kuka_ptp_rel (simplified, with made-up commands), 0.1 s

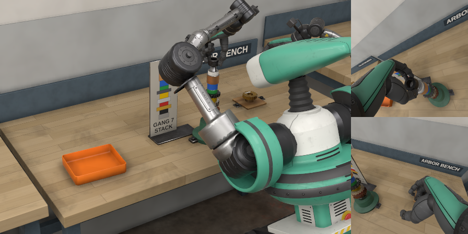R joints 123 82 -72 116 -79 69 -132, 540 -235 221, 0 49 -87, 100 0 0, 32, tips 15 15 124, 15 79 125, 6 44 74, -10 40 66, -22 39 60. L joints 156 17 -95 89 94 -98 86, 549 -1 293, 1 0 -100, -95 -32 -1, 30, tips 17 -23 125, 24 -69 125, 6 -69 125, -10 -42 56, -22 -42 51. Torso joints 72. Base. Camera -769 1017 957, 74 -49 -47, -54 -84 2

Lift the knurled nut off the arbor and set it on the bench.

R: PTP_REL {A1 0.02, A2 -0.05, A3 0.00, A4 0.01, A5 -0.04, A6 0.03, A7 0.06}
R: GRIP(31.9)
L: PTP_REL {A1 0.56, A2 1.39, A3 0.64, A4 0.67, A5 0.34, A6 -0.75, A7 -0.86}
L: GRIP(15.5)
